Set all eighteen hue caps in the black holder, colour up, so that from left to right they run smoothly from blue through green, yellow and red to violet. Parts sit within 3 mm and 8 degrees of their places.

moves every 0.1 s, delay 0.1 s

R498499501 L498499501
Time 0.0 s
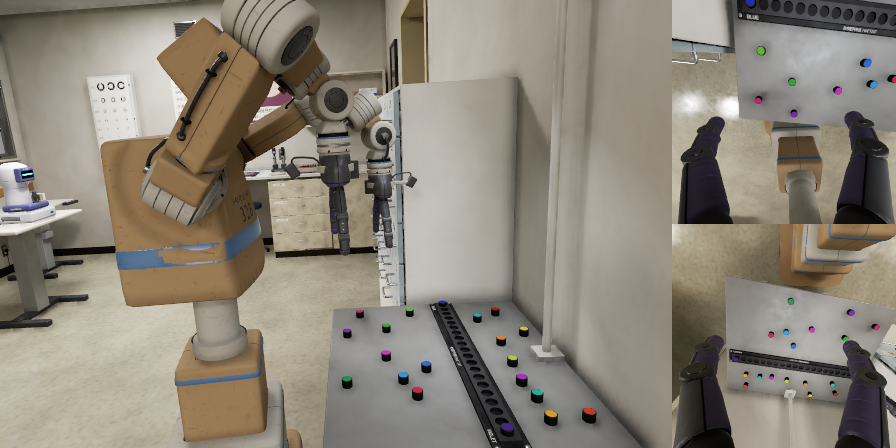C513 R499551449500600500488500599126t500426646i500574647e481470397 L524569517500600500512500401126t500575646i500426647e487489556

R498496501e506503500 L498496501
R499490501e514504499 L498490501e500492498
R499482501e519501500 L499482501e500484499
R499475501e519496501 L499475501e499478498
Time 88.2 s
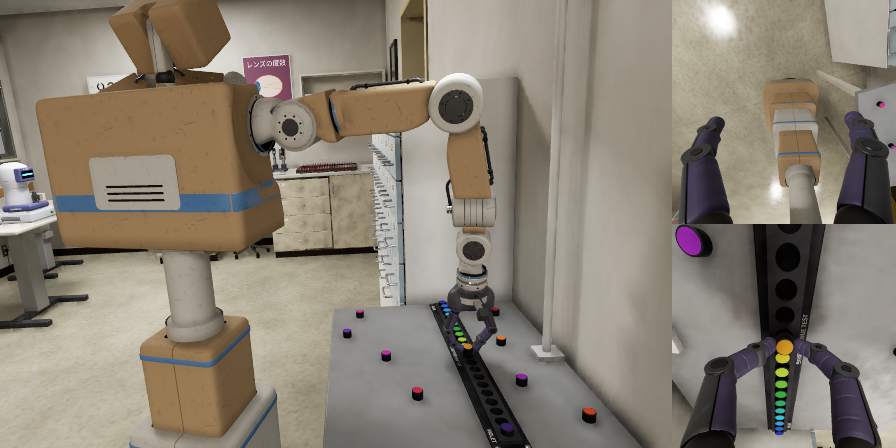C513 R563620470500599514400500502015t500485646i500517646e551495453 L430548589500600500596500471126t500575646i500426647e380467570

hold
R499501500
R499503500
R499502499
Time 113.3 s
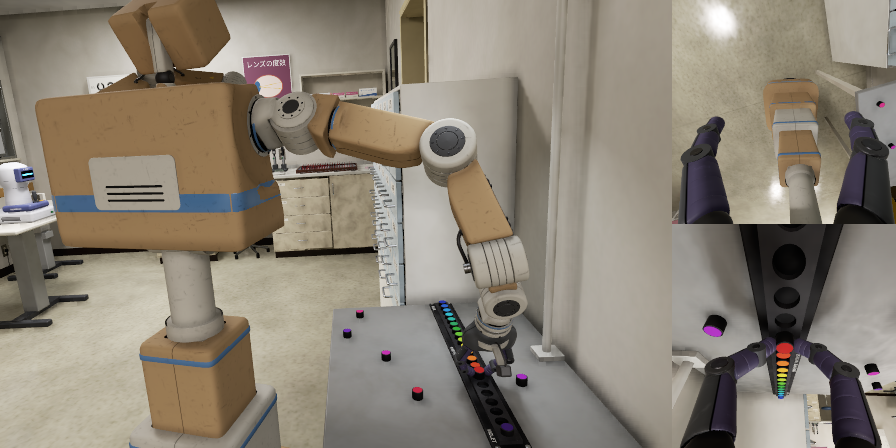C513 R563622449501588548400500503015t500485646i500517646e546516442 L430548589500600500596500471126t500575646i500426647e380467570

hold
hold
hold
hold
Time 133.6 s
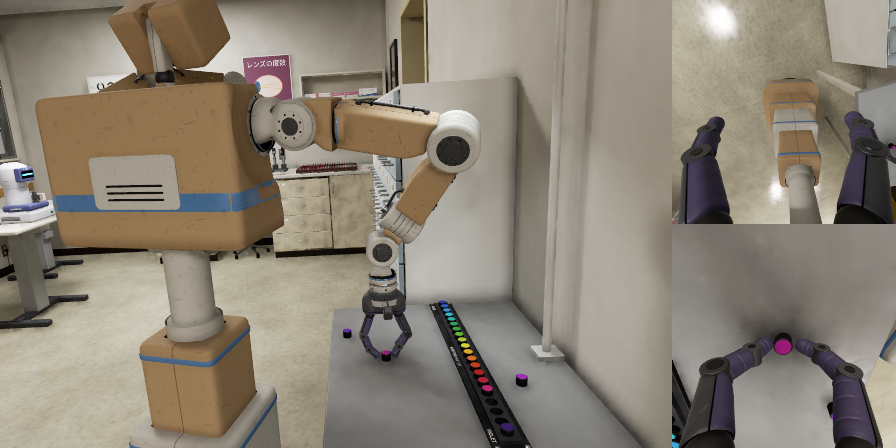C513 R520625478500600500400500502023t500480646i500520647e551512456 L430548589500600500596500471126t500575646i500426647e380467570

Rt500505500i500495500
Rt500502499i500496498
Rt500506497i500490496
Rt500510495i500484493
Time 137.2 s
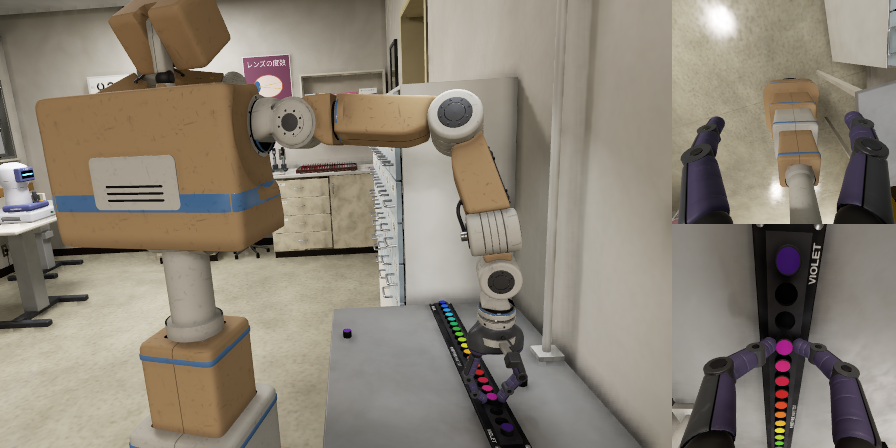C513 R562623429500600508400500502015t500484645i500516646e551504450 L430548589500600500596500471126t500575646i500426647e380467570

Rt500503499i500496499
Rt500499500i500501500
Rt500497500i500503500
Rt500496500i500505500
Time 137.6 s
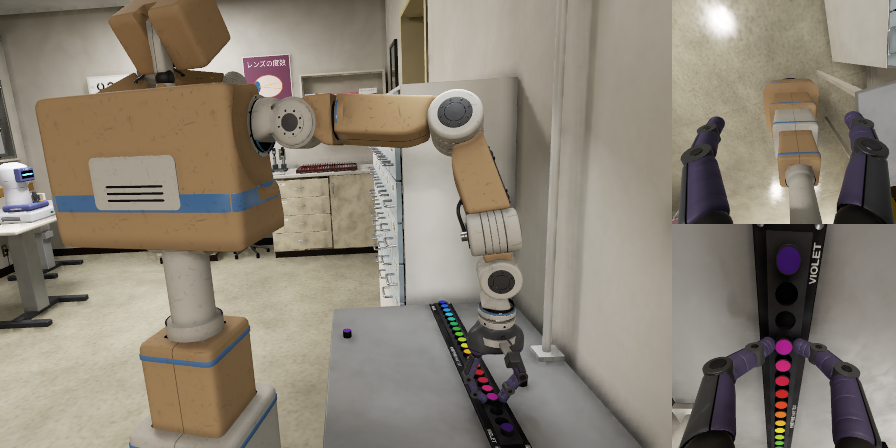C513 R562623430500600508400500502018t500482646i500517646e551504450 L430548589500600500596500471126t500575646i500426647e380467570

Rt500494500i500507501
Ri500508501
Ri500508501
R499497499i500502500
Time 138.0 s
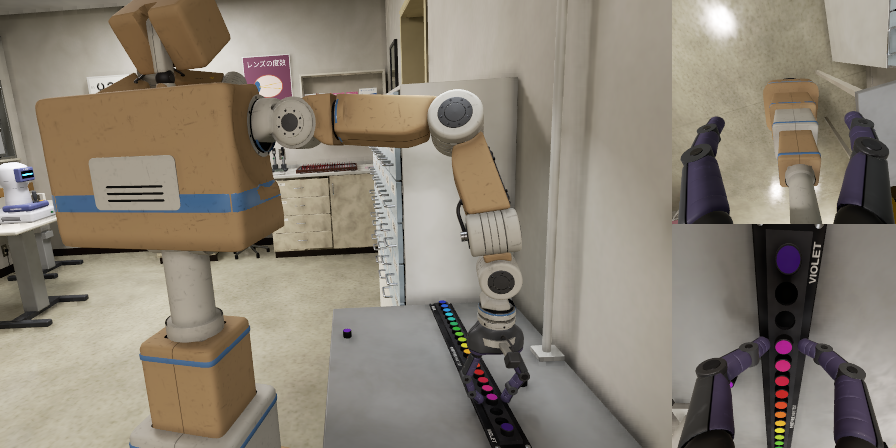C513 R562623430500600508400500502031t500476646i500524647e551504450 L430548589500600500596500471126t500575646i500426647e380468570

R501487501i500499500
R505478505499500500500
R517479517497500500500
R530485529496500500500
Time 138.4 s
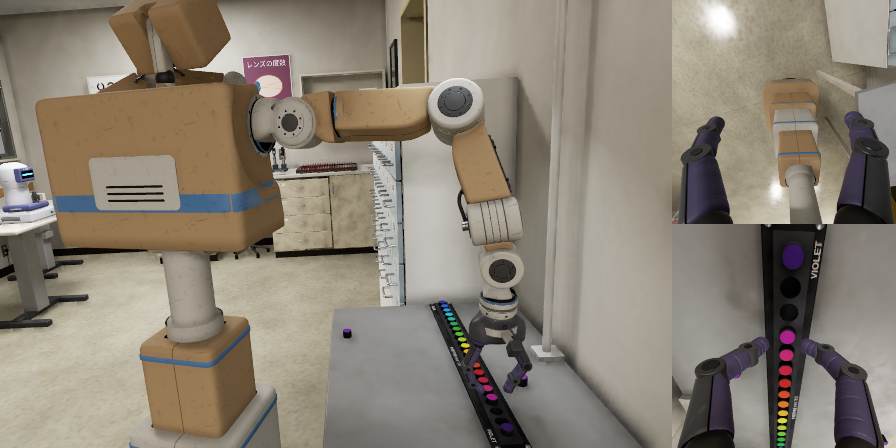C513 R564618431500600507400500503032t500476646i500524647e551500450 L430548589500600500596500471126t500575646i500426647e380467570

R537492535496500500500
R536498534496500500500
R527506526497500500500
R515510516498500500500
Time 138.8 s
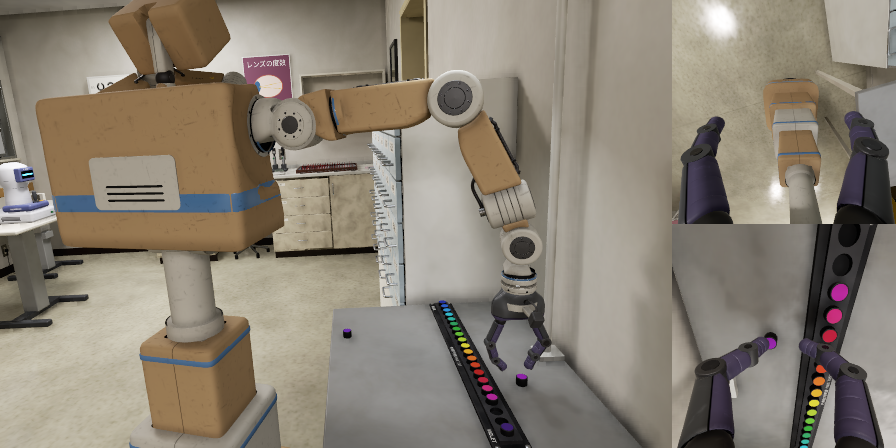C513 R579616445500600502400500502032t500476646i500524647e551494452 L430548590500600500596500471126t500575646i500426647e380468570

R506507506
hold
hold
hold
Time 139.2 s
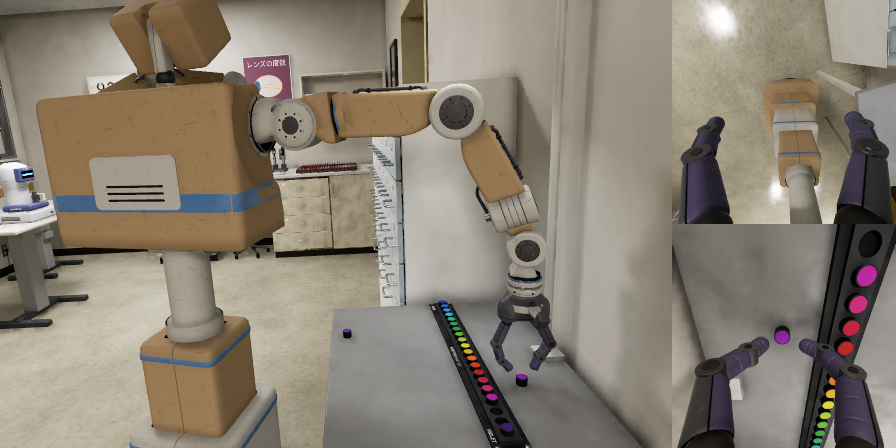C513 R582619448500600501400500502032t500476646i500524647e552499453 L430548589500600500596500471126t500575646i500426647e379467570

hold
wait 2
R499499499
hold
hold
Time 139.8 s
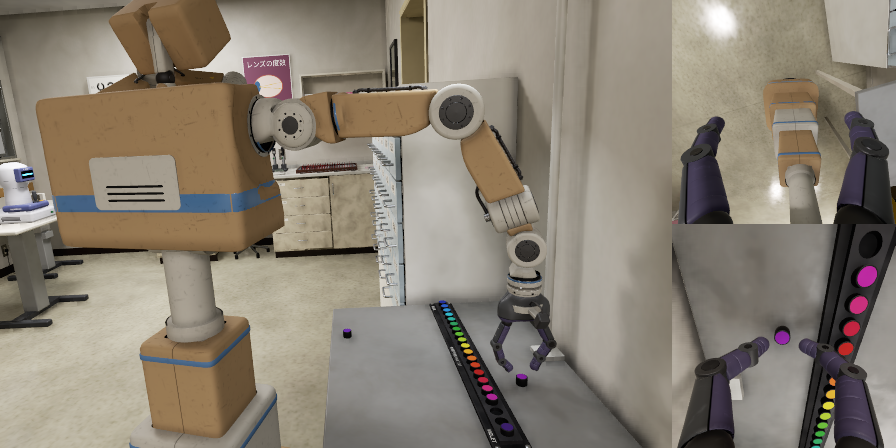C513 R582619447500600501400500502032t500476646i500524647e552499453 L430548589500600500596500471126t500575646i500426647e380467570

hold
R499505500
R500512500
R500514500
R499510500
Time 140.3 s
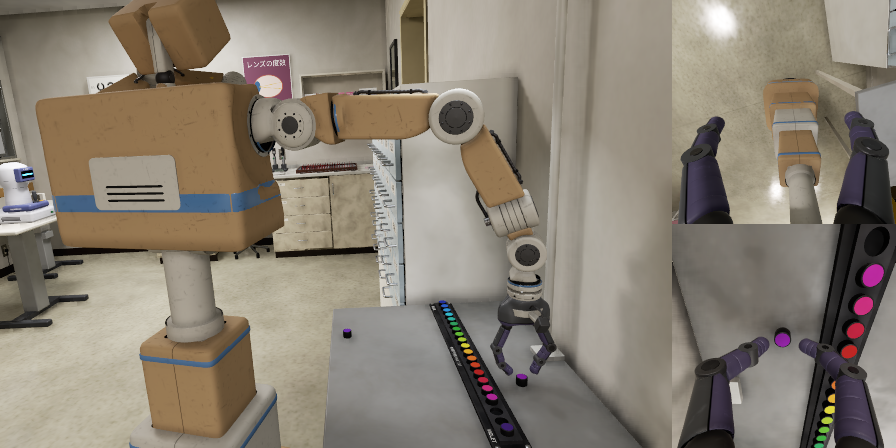C513 R582622448500600501400500502032t500476646i500524647e552502453 L430548590500600500596500471126t500575646i500426647e380467570

R498505500
hold
hold
hold
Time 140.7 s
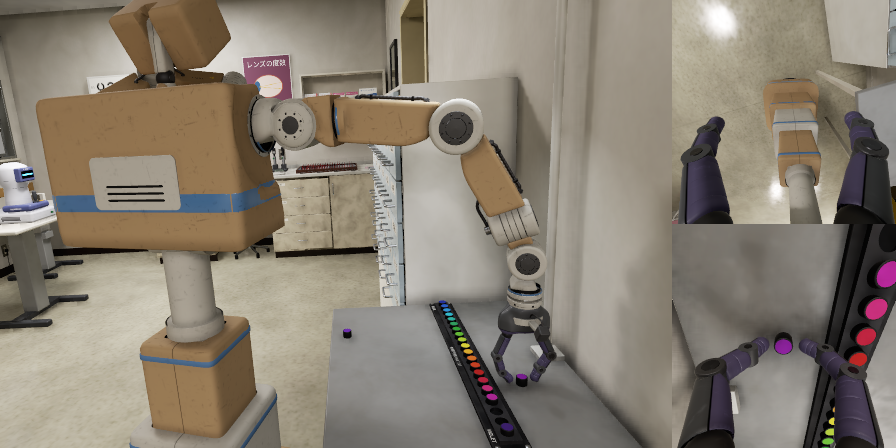C513 R582625448500600501400500502032t500476646i500524647e552505453 L430548589500600500596500471126t500575646i500426647e380467570

Rt500505500i500495500
hold
Rt500505500i500495500
Rt500505500i500495500
Rt500505500i500495500
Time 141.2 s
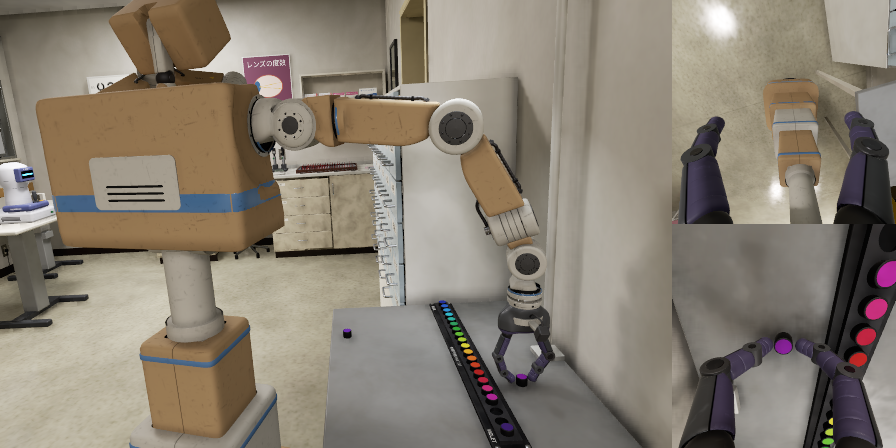C513 R582625448500600501400500502022t500481646i500520647e552505453 L430548589500600500596500471126t500575646i500426647e380467570

Rt500505500i500495500
Rt500502499i500495498
Rt500506497i500489495
Rt500510495i500483492
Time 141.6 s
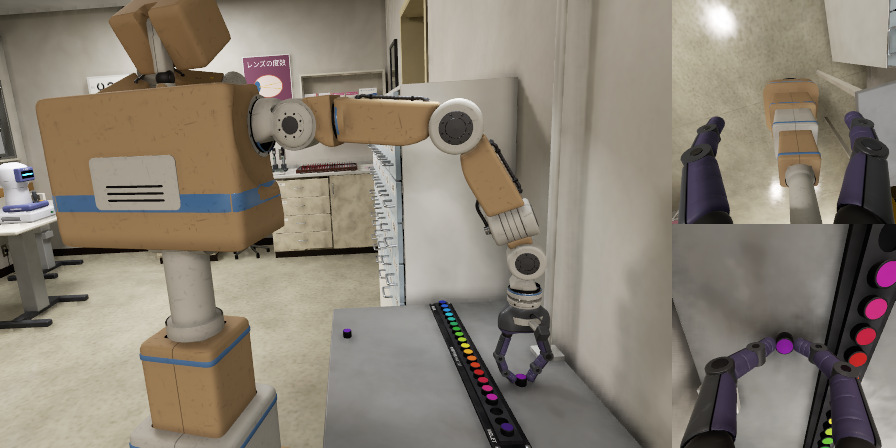C513 R582625448500600501400500502017t500483646i500517647e552505453 L430548589500600500596500471126t500575646i500426647e380467570

Ri500485494
R498493499t500511495i500485494
R498484498t500511496
R493477491502500500500
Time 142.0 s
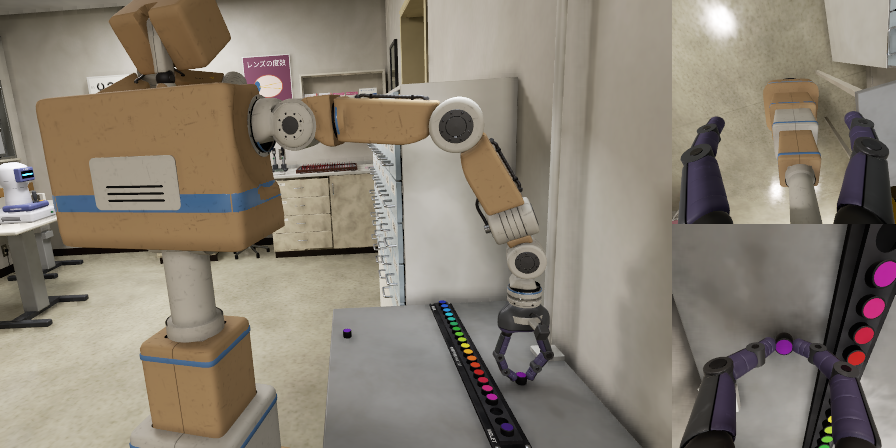C513 R582624448500600501400500502015t500484645i500516646e552504453 L430548589500600500596500471126t500575646i500426647e380467570

R483475479504500500500
R475480468505500500500
R470489462506500500500
R468496460506500500500
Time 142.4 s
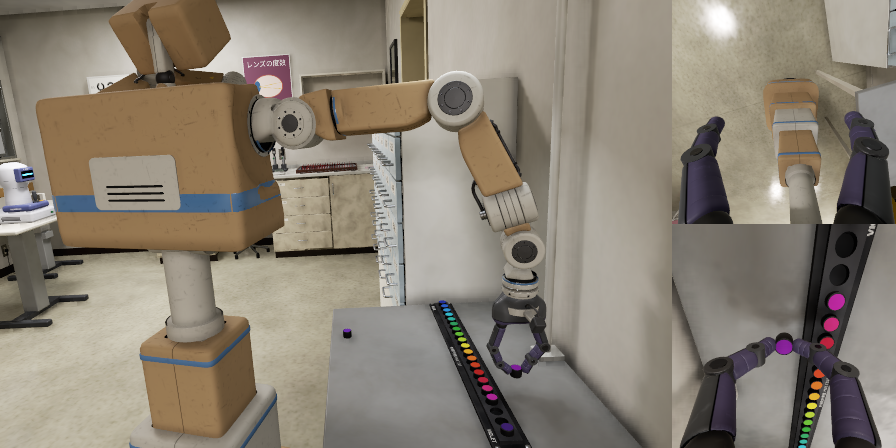C513 R575615439501600505400501502015t500484646i500516646e551496452 L430548589500600500596500471126t500575646i500426647e380467570

R468500460506500500500
R474503467505500500500
R481507478504500500500
R489509489
